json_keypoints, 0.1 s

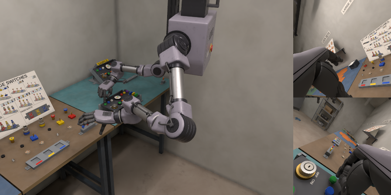R 565 -86 84, 9 33 -94, 24 91 34, 0, tips 21 44 81, 20 46 124, 5 43 75, -11 40 66, -27 37 60. L 379 374 228, 60 22 -77, -72 -26 -64, 96, tips 15 12 123, 26 -105 124, 5 -106 125, -16 -106 122, -40 -102 103. Base. Camera -228 1263 981, 30 -82 -49, -94 -35 1
{"right": {"points": [554.2, -125.6, 197.2, 562.5, -95.0, 81.0, 567.3, -76.8, 87.9], "thumb": [21.1, 43.7, 80.6], "index": [20.3, 46.5, 124.1], "middle": [5.0, 43.3, 74.7], "ring": [-11.3, 40.2, 66.2], "little": [-26.9, 37.1, 59.9]}, "left": {"points": [306.2, 347.7, 320.0, 336.9, 358.6, 190.7, 420.6, 388.7, 265.3], "thumb": [15.0, 12.0, 123.1], "index": [25.9, -105.5, 124.4], "middle": [5.0, -106.2, 125.3], "ring": [-16.1, -106.3, 121.7], "little": [-39.7, -102.0, 103.2]}, "base": [0.0, 0.0, 0.000]}

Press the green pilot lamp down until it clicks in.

{"right": {"points": [553.5, -126.2, 192.2, 561.8, -95.7, 76.0, 566.6, -77.5, 82.9], "thumb": [21.1, 43.8, 80.7], "index": [20.3, 46.3, 124.8], "middle": [5.0, 43.5, 75.3], "ring": [-11.1, 39.5, 66.9], "little": [-26.9, 36.6, 60.7]}, "left": {"points": [305.9, 347.5, 319.4, 336.6, 358.4, 190.2, 420.3, 388.5, 264.7]}, "base": [0.0, 0.1, 0.000]}
